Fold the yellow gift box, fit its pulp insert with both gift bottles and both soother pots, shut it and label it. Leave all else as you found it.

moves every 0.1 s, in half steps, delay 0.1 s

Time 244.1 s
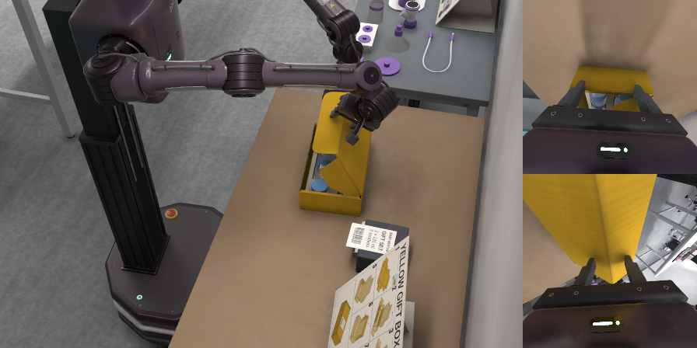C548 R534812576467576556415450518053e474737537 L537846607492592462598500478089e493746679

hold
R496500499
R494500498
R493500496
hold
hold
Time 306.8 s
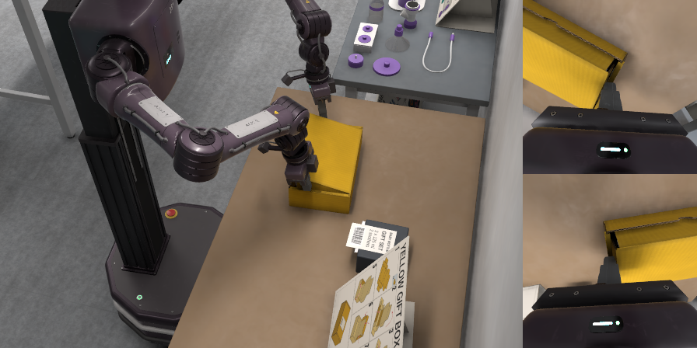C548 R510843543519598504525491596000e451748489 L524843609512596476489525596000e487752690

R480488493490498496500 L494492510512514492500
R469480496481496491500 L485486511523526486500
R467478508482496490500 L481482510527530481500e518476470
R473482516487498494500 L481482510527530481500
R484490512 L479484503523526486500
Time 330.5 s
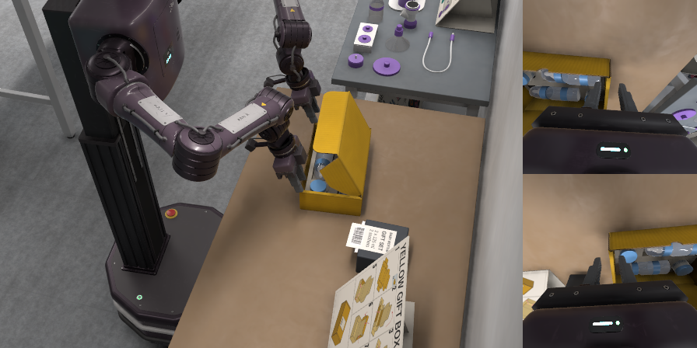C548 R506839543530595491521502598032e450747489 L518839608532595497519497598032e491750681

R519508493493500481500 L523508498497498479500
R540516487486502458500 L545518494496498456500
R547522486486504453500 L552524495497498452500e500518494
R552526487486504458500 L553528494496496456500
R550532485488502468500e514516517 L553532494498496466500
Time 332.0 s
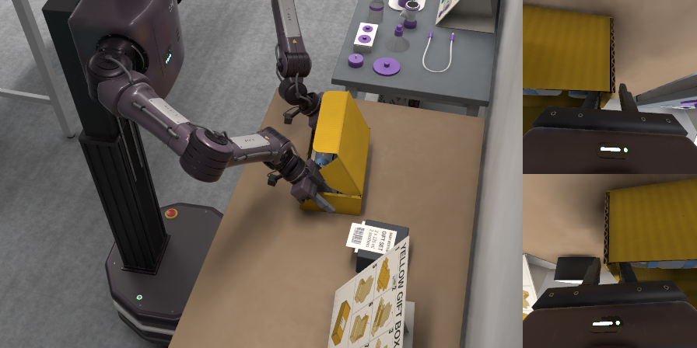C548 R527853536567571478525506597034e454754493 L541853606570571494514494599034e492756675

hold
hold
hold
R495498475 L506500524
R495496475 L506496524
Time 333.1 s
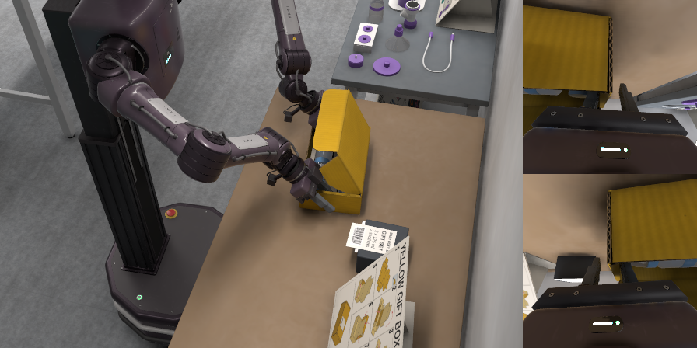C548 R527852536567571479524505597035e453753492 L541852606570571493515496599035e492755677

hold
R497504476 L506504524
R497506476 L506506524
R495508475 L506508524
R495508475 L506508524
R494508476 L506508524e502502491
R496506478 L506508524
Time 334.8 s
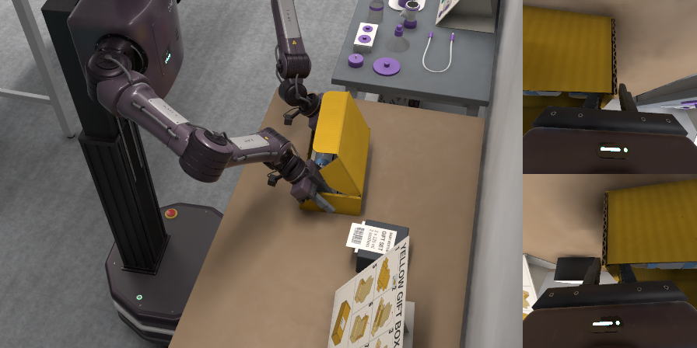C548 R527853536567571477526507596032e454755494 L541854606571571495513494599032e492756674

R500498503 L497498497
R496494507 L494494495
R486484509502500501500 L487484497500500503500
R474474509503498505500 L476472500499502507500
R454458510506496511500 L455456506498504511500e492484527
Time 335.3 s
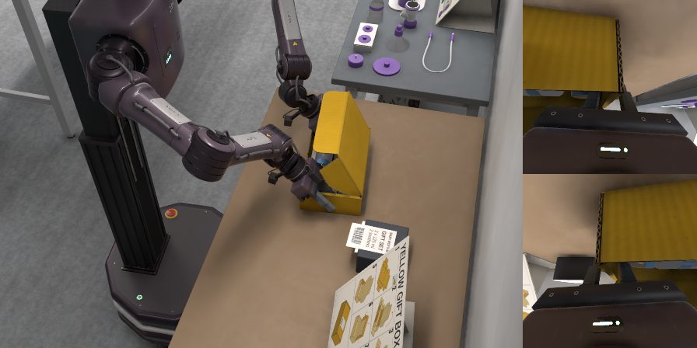C548 R527852538566571477526507596032e455755494 L540853605570571496512493599032e492757674

R437448517510496516500 L435446510498504517500e491480535
R433452519512496529500 L433452510501504530500e492486527
R437466517513496540500 L435464510504504544500e498486511
R447476512512498547500 L444476509508502549500e507480495
R457482510510500546500 L454482507507500546500
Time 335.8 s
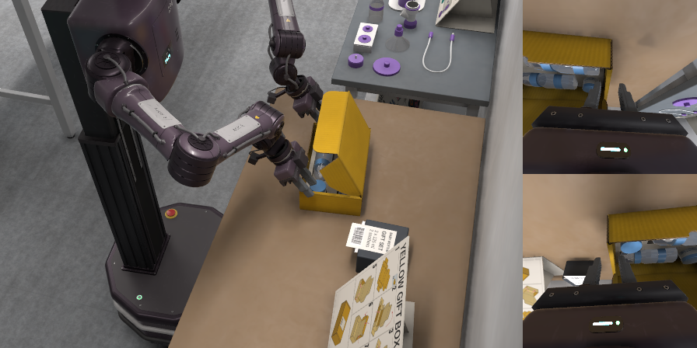C548 R511841542550586486521503598032e449750488 L525841607551586494518497598032e490753682

R472490508506500529500 L472490505503500530500
R489496504504500511500 L487496502501500511500
hold
hold
R497498500500500500485
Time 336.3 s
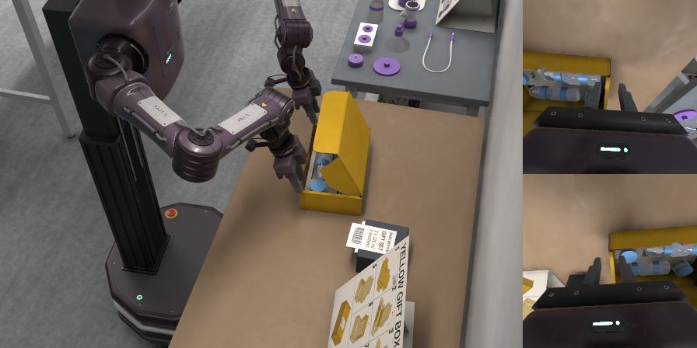C548 R505839543530595492520502598032e450748488 L519839608531595496519498598032e491750681

hold
hold
hold
R502500501498500496500
R517506499496500480500
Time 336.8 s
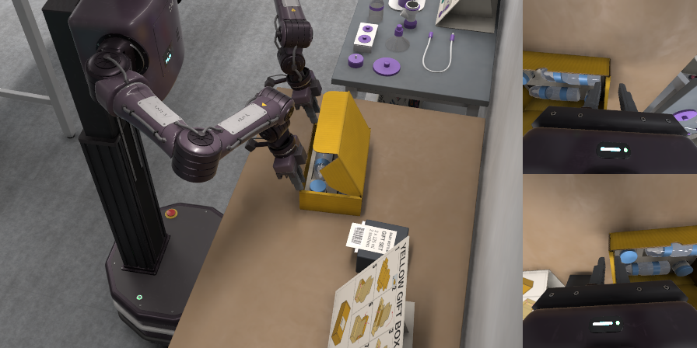C548 R505839543529595492520502598017e450748488 L519839608531595496519498598032e491750681

R532512496495500463500
R539516495494498455500e482518487
R542520492494498458500e487514491
R543524490495500469500
R543528490497500479500
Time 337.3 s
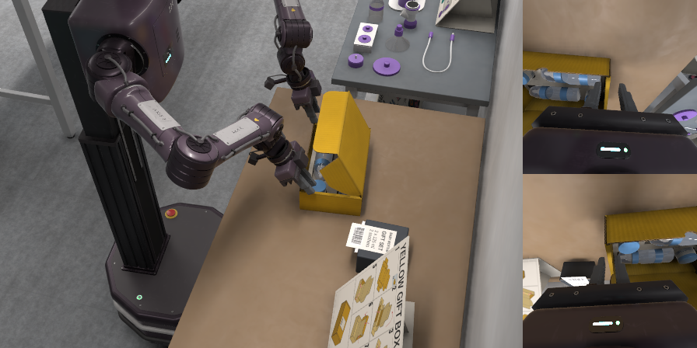C548 R514843542556582488520501598017e447751486 L519839608531595496519498598032e491750681

R543532493498500485500
R541530493496500486500
R531526495498498487500
R522520496498498487483
R511510496
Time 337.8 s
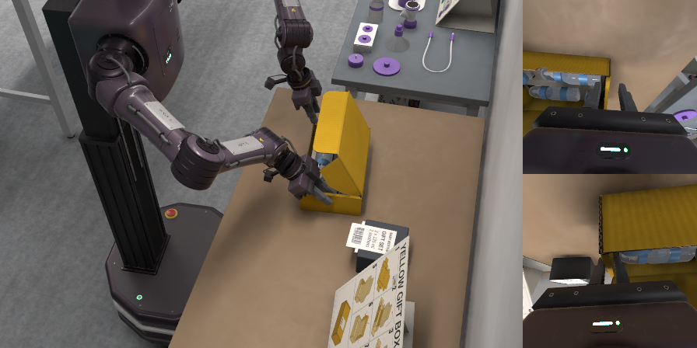C548 R526851540568572485520501598017e450755490 L519839608531595496519498598032e491750681

R501502498500500497500
hold
hold
hold
hold
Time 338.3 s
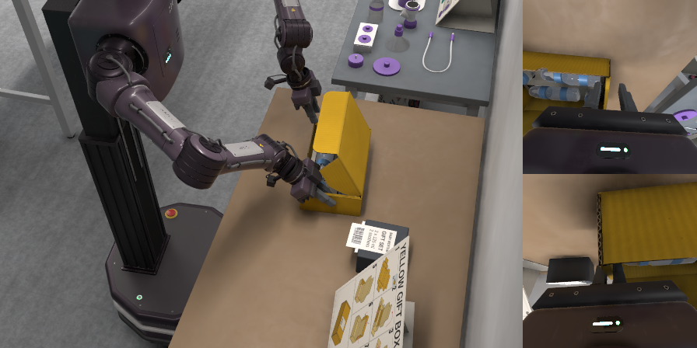C548 R527853539570570485520500598009e451756490 L519839608531595496519498598032e491750681

hold
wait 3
R498502499e509498508
R498506499
R497508500
R498510499
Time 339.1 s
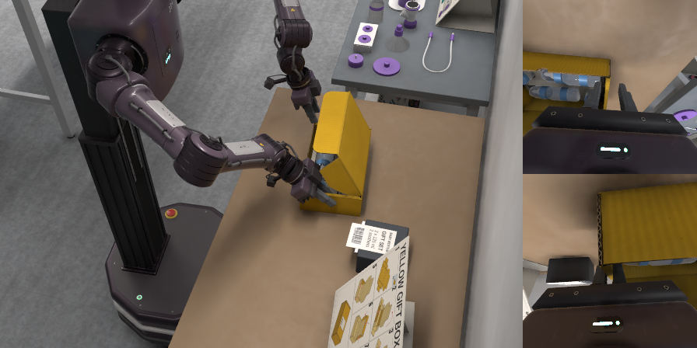C548 R527853539570570486520500598009e451755491 L518839608531595496519498598032e491750681

R498512499
R498512499500500500510 L500500500
R498512499500502500508
hold
hold
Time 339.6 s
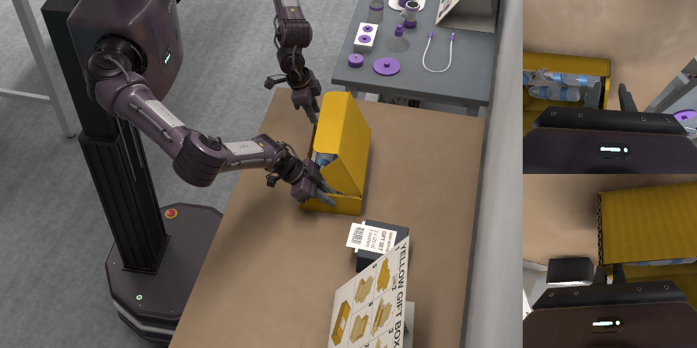C548 R527853539570569486520500598010e451755491 L519839608531595496519498598032e491750681

hold
hold
hold
hold
R496496502
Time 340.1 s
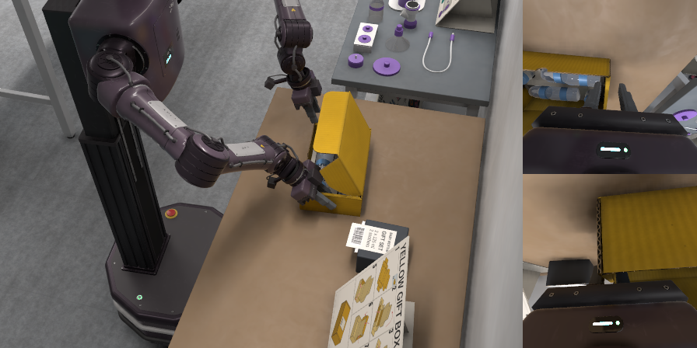C548 R527854539570570485520500598017e452756491 L519839608531595496519498598032e491750681

R490486502500500503500
R479472506501500508500
R458456508504500514500
R438448513504500520507e479484476
R433452513505500531500e491484486
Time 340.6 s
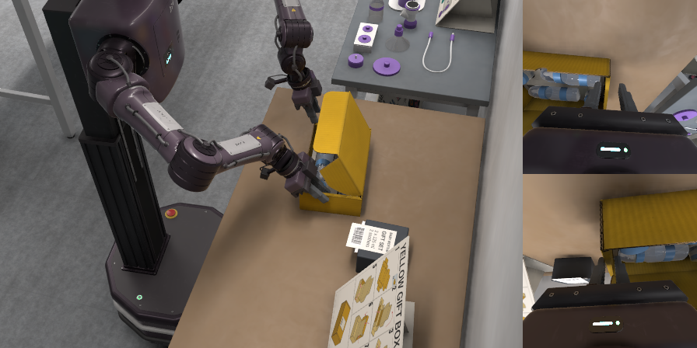C548 R521847540565575487520500598017e448754488 L519839608531595496519498598032e491750681

R433462513506500542515e504488501
R440474508506502548500e516486512
R449480506506502548500e524480518
R469488505504502532500e519488514
hold
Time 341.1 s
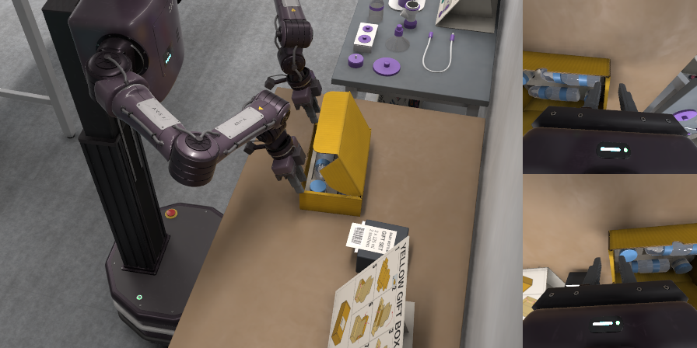C548 R506839543532594491520502598032e449750487 L519839608531595496519498598032e491750681

hold
hold
R497500500500500500485 L492458522495528503505
R500500500500500497500 L486418541491558508510
R509502502496500478500 L482404551486568509500
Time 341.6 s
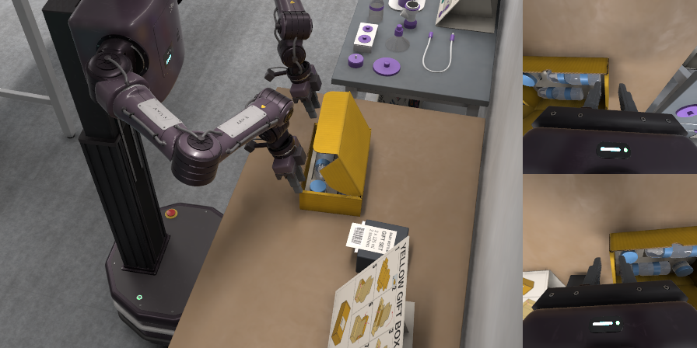C548 R505839543530595492520502598032e450749488 L518833611528595490533501594032e489748686

R517508502492500458500 L485406548485570511514
R523510498491498450500 L502414523481574515500
R525512495492498448500e478512483 L522428493479574521500e500472500
R531516492494500452500e497494497 L540448466478568526500e541466451
R535518491494500458500e528474519 L553464448478560528505e566454409
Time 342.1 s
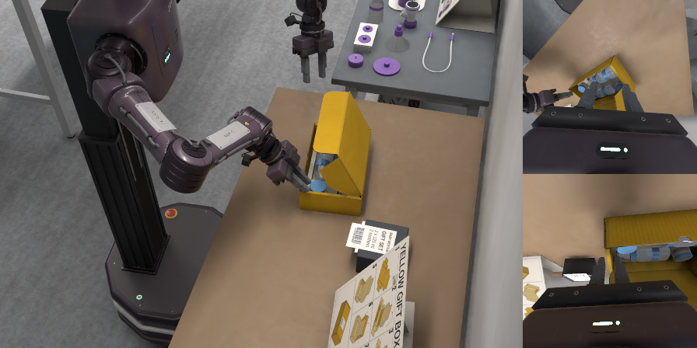C548 R511842543564576486520501598017e445753485 L519811617498593463583522552046e478739704

R535516488495500466500e540474530 L552472450480552525500e569450382
R528512490496500478500e532490528 L545474457484544521500e557448374
R519510493496500486500e521502521 L537476464484540518500e546452357
R518512495498498490500e515510516 L534478461484538518500e536464332
R520516496e506518511 L532484443486534517500e521492319
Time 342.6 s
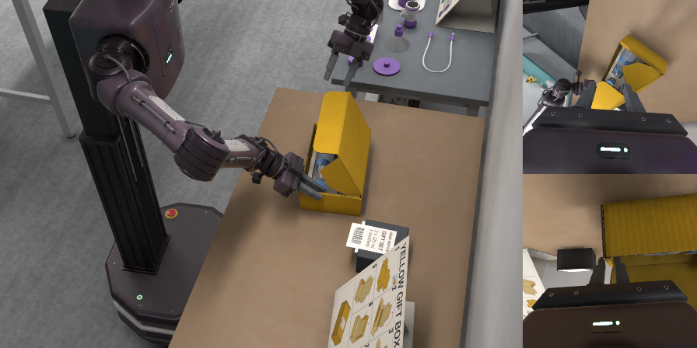C548 R519846541579559483521501598017e452750490 L533804605459581458588547505051e493726673

R521518494501500498483e499526504 L529492424485532514500e506530338
R514510496e497520500 L507508413491524511500e502552382
L484528412
L476538424
L479536445
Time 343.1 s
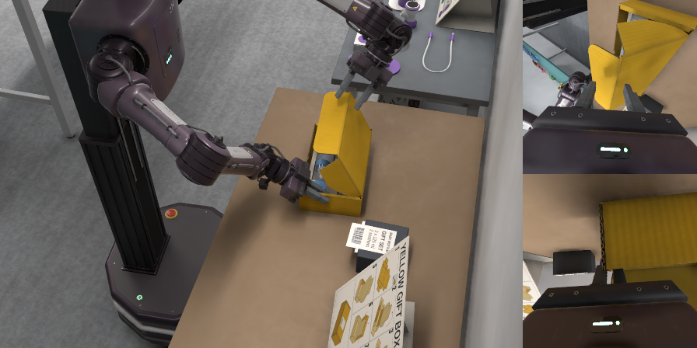C548 R523850540580558483521500598009e452754491 L537807583443573463582555483051e495731637

L488524471
L494510492
R499500502
R499502502e497512500
R499502502e496514499
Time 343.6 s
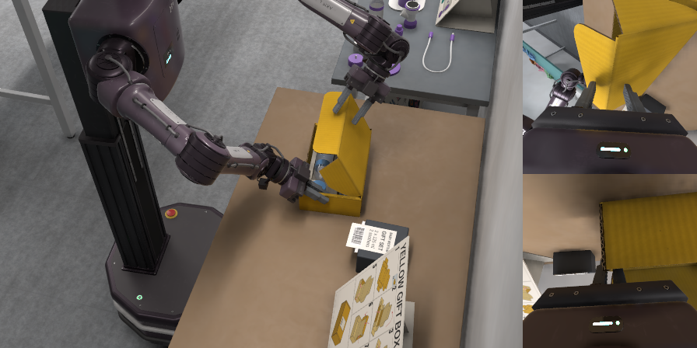C548 R523850540580558483521500598009e452754491 L535811577443573462582555484051e494736632

hold
hold
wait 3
L495498503
hold
L496498505
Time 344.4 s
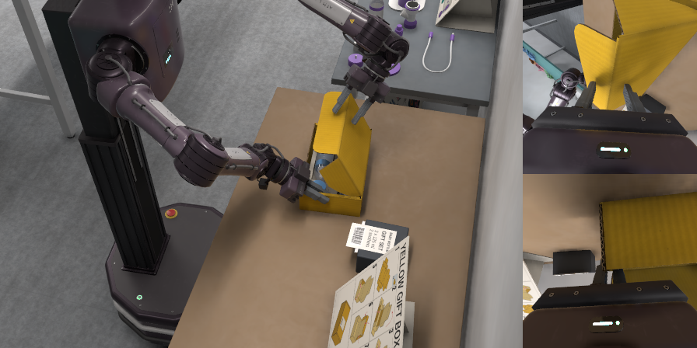C548 R523850540580558483521500598009e452755491 L535811577443573462582555484051e494736633

hold
hold
R497504500 L495504503500502497500
Re493512496 L492508503501502496500
L489508504501502493500
Re493514496 L488506505501502490500
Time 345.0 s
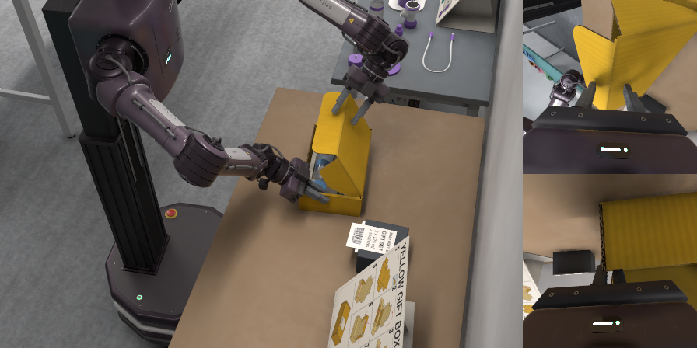C548 R523850540580558483521500598009e451755491 L534812577444574463583554483051e494735633

L488506505502502489500
R497506500499500502510 L488506505502502489500
R497506500499500502508 L489506504502502489500
L488506505501502490500
L486508504502502491500
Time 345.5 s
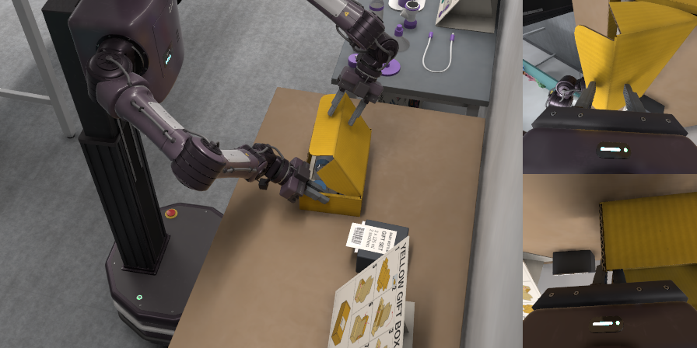C548 R523850540580557483521500598009e450756490 L532814578452580465588545482051e495731639

L486508504502502491500
L483510504502502491500
R496494502 L485510505502502491500
R485484505 L485512505504502490500
R471470506 L485512505504500490500
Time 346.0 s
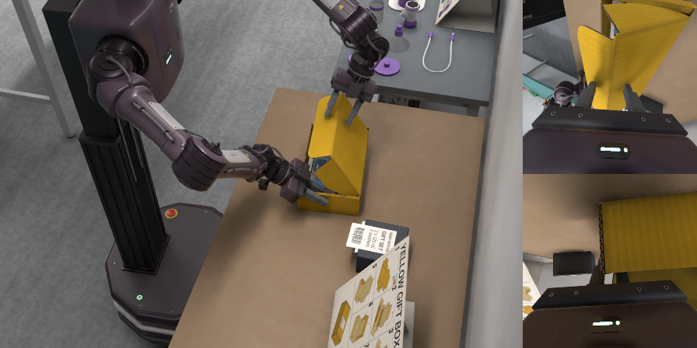C548 R523851540580558483521500598017e450757490 L531815578459585467591536481051e496728645

R455460509 L482514505504502490500
R448458505 L483514504505502488500
R449464476500500503500 L483514504505502486500
R453472448502500510496e415490439 L483516504506502484500
R458474445504500520500e381512430 L483518504506502484500
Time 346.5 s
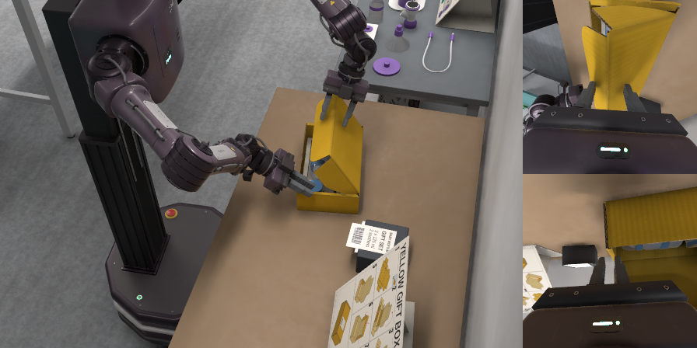C548 R512841539579559483521500598017e444750484 L528817579470591471595525481052e496725651

R460474449505500525500e386514445 L482518503506502484500
R466470460506498527496 L485518502505502483500
R476470476506498529500 L490516505502502480500
R483470486508500531500e508476499 L492516506500500482500
R491464495508500533500 L492516506498500477500
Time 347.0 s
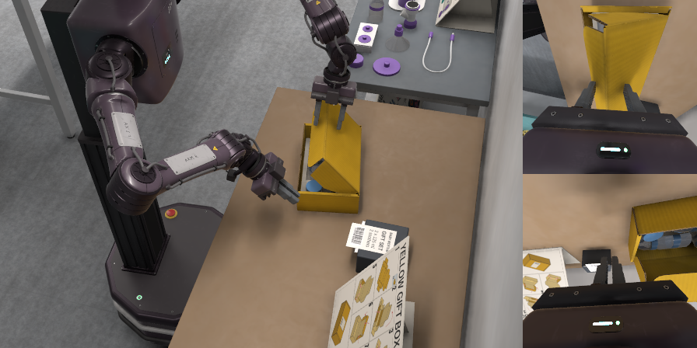C548 R502833527564576488519500598008e420751471 L524821579486596475598509480051e495724656

R499452507511500539500 L490518505496500468500
R507446522513500543493 L486520504492500461500
R512450537511500545500 L486522504490500457500
R521462552511498539500e591468548 L490522505490500457500
R525482562511500530500e589464556 L493522505492500458500
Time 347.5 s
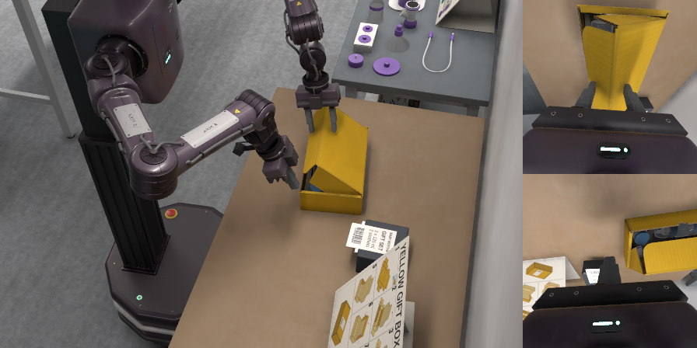C548 R502822530533594497519496598000e433743476 L522826580516594471595478480051e494724664

R528500565506500524500e582472558 L495522503492500458500
R530508563504500520500e575478563 L496522502490500457500e506542508
R527510563504500517500e567480566 L494520500490500457500e505558515
R527512561505500515500e558484567 L495520503493500459500e503568518
R523518549504500511500e546494556 L496516502493500465500e502560515
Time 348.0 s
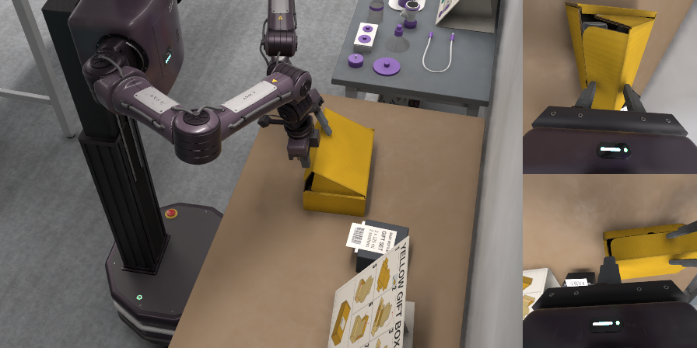C548 R510821546511599504520494598000e454735492 L520833580551578463579441484051e495732668

R512534526502500507500e529512536 L496518502494500471500e503546505
R502540510 L496518502496500478500e501532496
R499536502 L494518500498500487500e502520491
R496526499 L492512501500500500500e498520506
R494518500 L486504501503500518500e492522530
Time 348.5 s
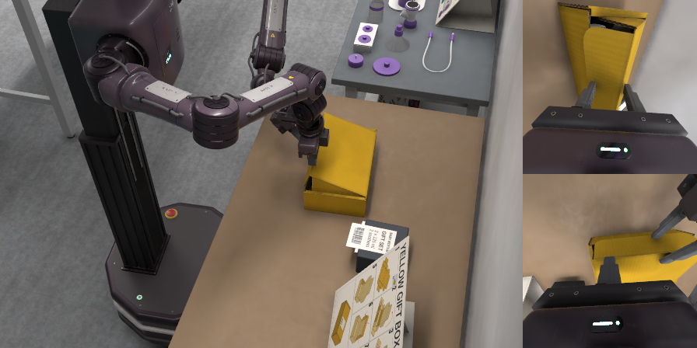C548 R513830553504600506520494598000e461737500 L519837581568562460563423487051e495744669

R496512502 L483496501507500535500e491518535
R496508502 L480492504510500549500e494508522
R494508500 L479492506512500556500e500494503
R494508500 L478492507512500559500e505480488
R494508500 L478490504512500556500
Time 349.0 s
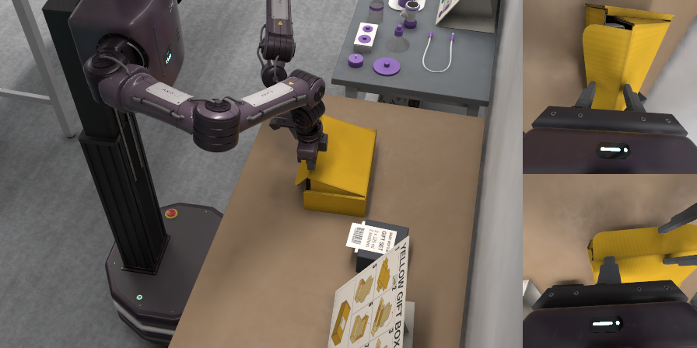C548 R513834553504600506520493598000e461739500 L515837581542584465585450483051e494746675

R494508500 L478492504511500552500
R494508500 L482494503509500545500
R494508500 L486496504508500536500
R496510502 L487502502506500527500
R496516502 L492510501504500514500
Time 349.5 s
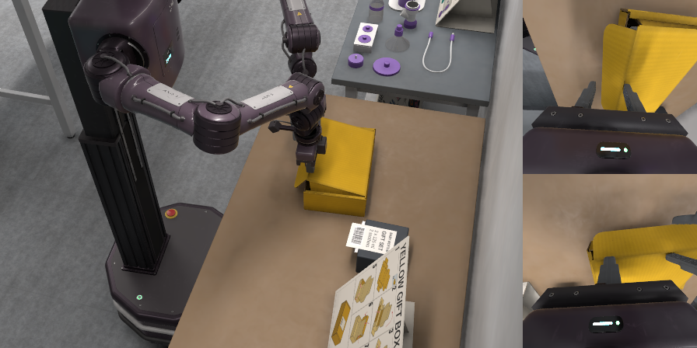C548 R512836553505600506520493598000e461740500 L510836583500596474598494480051e495744670

R497520500e502522504 L497514500
R497528500e502528504 L499518502
R497532500 L500520500
hold
hold
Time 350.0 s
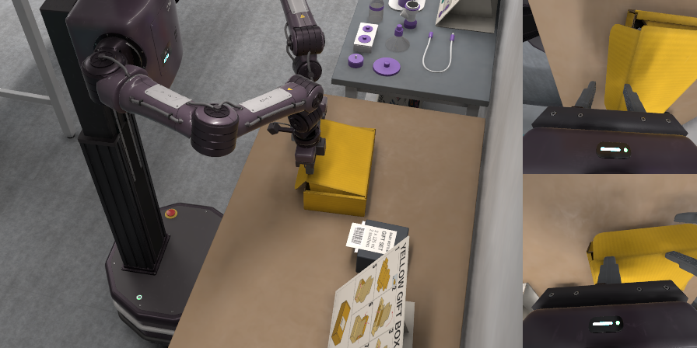C548 R512837554506600506520493598000e461743500 L509837583496597475598499480051e496745667

hold
R497532500
R497534500 L499518502
R497536500 L499520502
R497538500
hold
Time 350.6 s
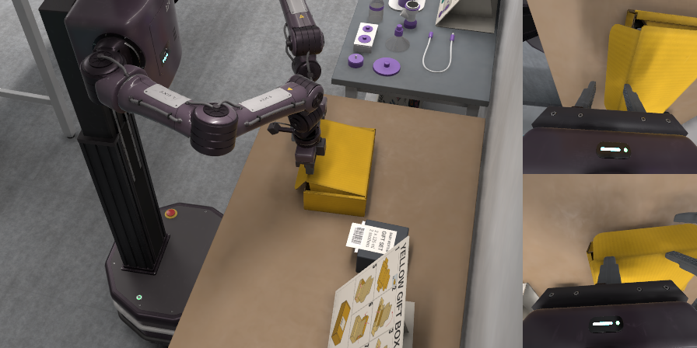C548 R512837554505600506520494598000e461743501 L509837583496597475598498480051e496745667

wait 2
R497516500 L500518500
R501498496499500502500 L500514500
R521486470490500496500 L499514502
R546478439479502487500 L499512502500500503503
R560480422472504483500
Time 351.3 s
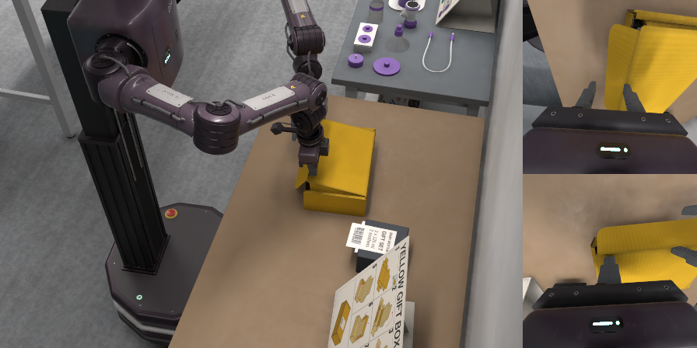C548 R515836549507600500520499598000e461742501 L510837583496597475598499480050e496745668

R564486418469506484500e514480523
R559504427471504485500e514490526
R550522440475502486500e517506529
R528544468485502492500
R510558495
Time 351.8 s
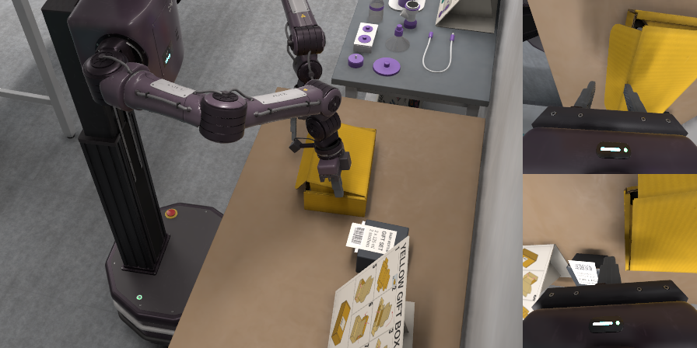C548 R531837530519595475525520595000e464739506 L510837583496597474598499480053e496745668

R502566507
R501562508
R499540504
hold
hold
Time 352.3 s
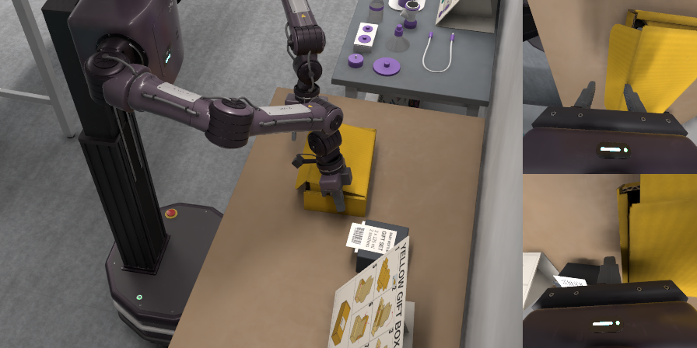C548 R531851531520595474525521595000e466748511 L510837583496597474598499480053e496745668

hold
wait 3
R501502498
hold
hold
hold
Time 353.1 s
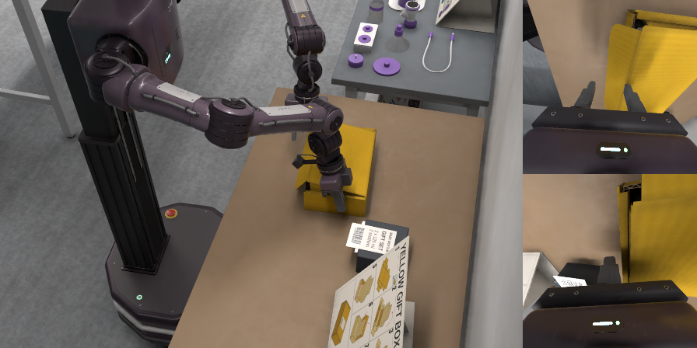C548 R532851531520595474525520595000e466748511 L510837583496597474598499480053e496745668

R497460497
R495422496e495454482
R492412501503500500500e493446481
R484424512507500504500
R467452540518498510500
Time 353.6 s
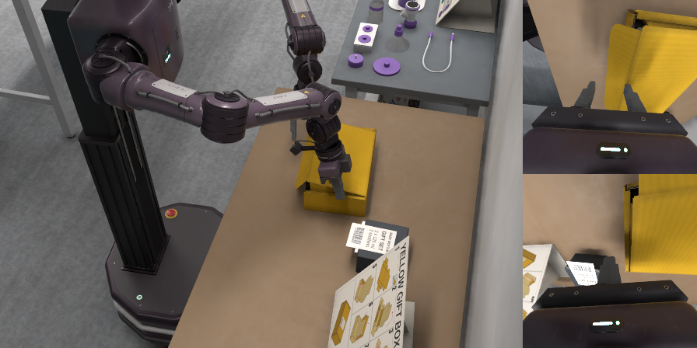C548 R530836531520595476525519595000e465740507 L510837583496597474598499480053e496745668

R451482566527496515500
R443498578531496516500
R444504579529496515500
R456518562524498513500
R469530545518498510500 L497508503502500501460
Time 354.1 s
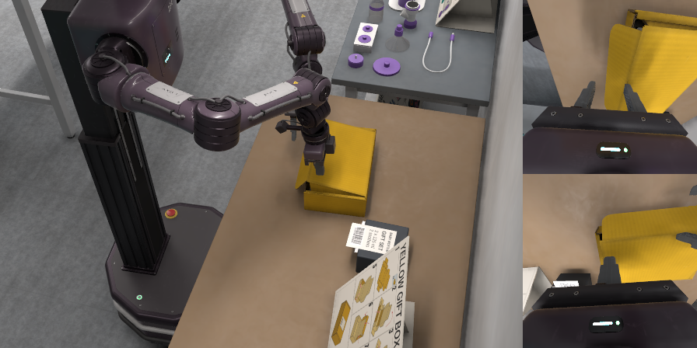C548 R517832549508600500521498598000e461739501 L510837582496597474598499480053e496745668

R484530521 L499486502502498501460
R495522506 L506462508502490501460
R497510503 L534462525503460497500
L562482544505426491460e497490521
Re503498505 L577494554508410488465
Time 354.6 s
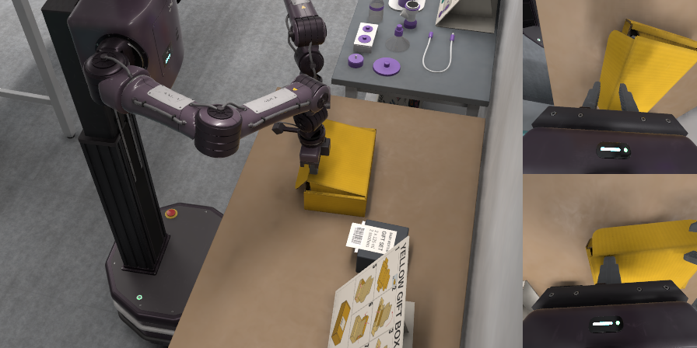C548 R515837553505600506520494598000e461743501 L515831586502597476600498502027e495743671

L580496557508408488500
L578500557508408488500
L576500559508408488500
L575498560508408488500
L569502558506410490500e510498458
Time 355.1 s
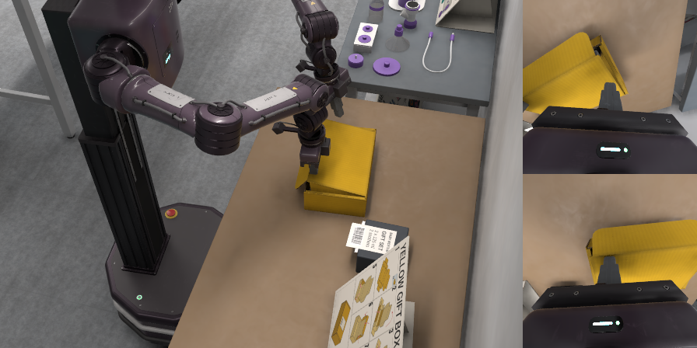C548 R515837553504600505520494598000e461742501 L537830602526597497561486578000e495743671

R497510503 L554520545505426491500e509496447
L540538530505448491500e507512453
L519556514504472495500e503528463
L502566501e501536469
L497566495e497544479
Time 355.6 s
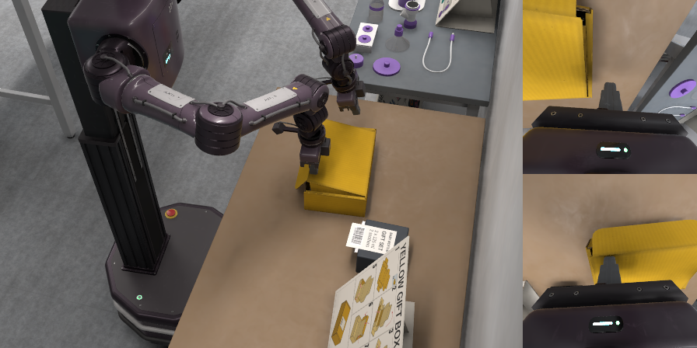C548 R514837553504600505520494598000e461742501 L548840611528595516514480597000e497745661

L497562495
L497538497
hold
hold
hold
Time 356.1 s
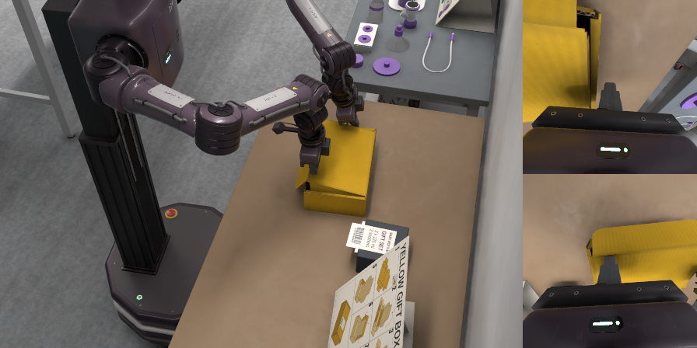C548 R514837553504600505520494598000e461742501 L548851609529595516515479597000e496753657

hold
L499500502
L500500500
hold
L500500500
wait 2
L499466504
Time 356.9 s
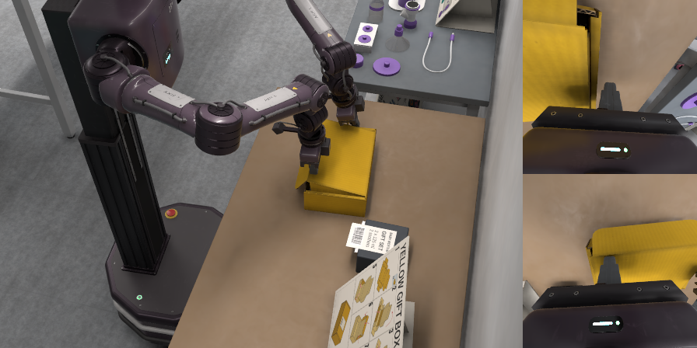C548 R514837553504600505520494598000e461742501 L548851609529595516515480597000e496753657

R499508502 L499432507
R502492501 L498420511498500499500
R506474500 L491428511496500502500
R513456498 L475438507492502503500
R517446496 L459450504488504505500e493472547
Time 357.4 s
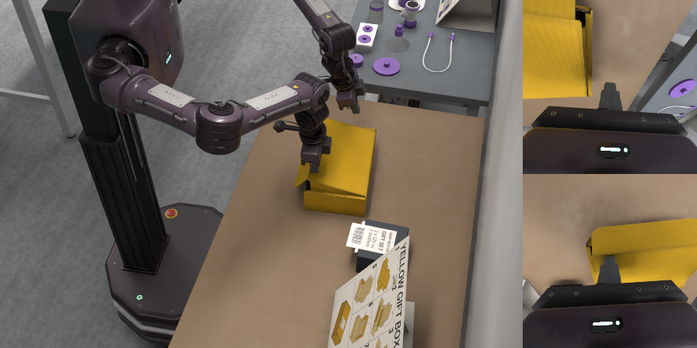C548 R515835553504600506520494598000e461741501 L548836611529595514515481597000e496746664

R518440495e505466510 L451458502483504507500e492466549
R518438495e504452511 L450464499483504507500e487470545
R517438480497502495500e499452507 L458474490488504505500
R512444462491502489500e486474485 L470486479492504503500
R500468433485502481500e469490460 L485492481
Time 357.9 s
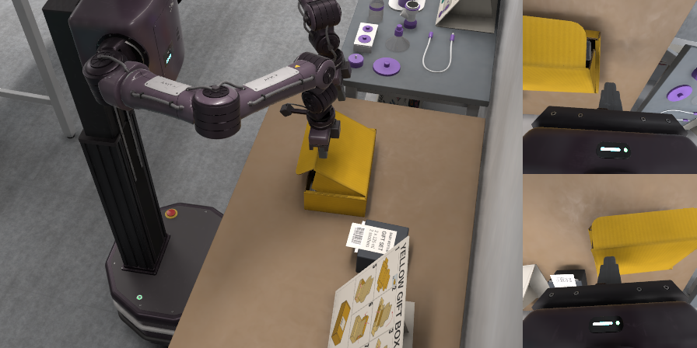C548 R521819551506600505521494598000e461731502 L536825611524597500519495598000e493739676

R490496417483502474500e460498449
R486536443486500480500e475512468 L497498497
R486566483492500491500
R492550503
hold
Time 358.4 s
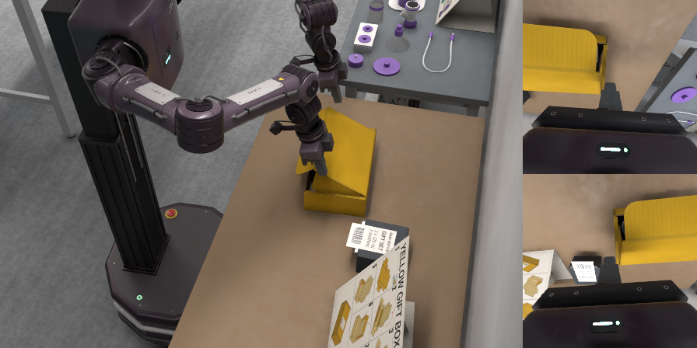C548 R519822536522597493521503598000e454732493 L534824608524597498520497598000e493739676

hold
R496498499
hold
hold
R497498500 L497498500
